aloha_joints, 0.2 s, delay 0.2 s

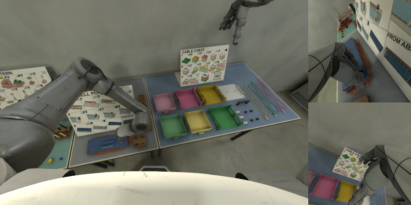R joints 69 72 -35 99 -107 89 -141, 631 -294 554, 0 0 -100, 100 0 0, 104, tips 9 -10 133, 25 112 135, 6 113 135, -11 113 131. L joints 74 22 -123 91 -101 80 14, 383 193 34, 0 8 -100, 20 -98 -7, 0, tips 18 -40 121, 19 -61 122, 7 -47 72, -11 -45 65. Torso joints 877. Base. Camera 128 -1 784, 57 1 -82, 1 -100 0
[1.284, 0.379, -2.153, 1.588, -1.758, 1.395, 0.252, 0.00, 0.018, -0.040, 0.121, 0.019, -0.061, 0.122, 0.007, -0.047, 0.072, -0.011, -0.045, 0.065, 1.204, 1.256, -0.611, 1.735, -1.871, 1.555, -2.469, 1.00, 0.009, -0.010, 0.133, 0.025, 0.112, 0.135, 0.006, 0.113, 0.135, -0.011, 0.113, 0.131, 0.877, 0.000, 0.000, 0.000]

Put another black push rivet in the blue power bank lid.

[1.285, 0.380, -2.153, 1.592, -1.757, 1.395, 0.255, 0.05, 0.017, -0.035, 0.121, 0.018, -0.066, 0.123, 0.007, -0.047, 0.074, -0.011, -0.044, 0.069, 1.203, 1.258, -0.610, 1.737, -1.870, 1.554, -2.468, 1.00, 0.009, -0.010, 0.133, 0.025, 0.112, 0.135, 0.007, 0.113, 0.135, -0.011, 0.113, 0.131, 0.877, 0.000, 0.000, 0.000]
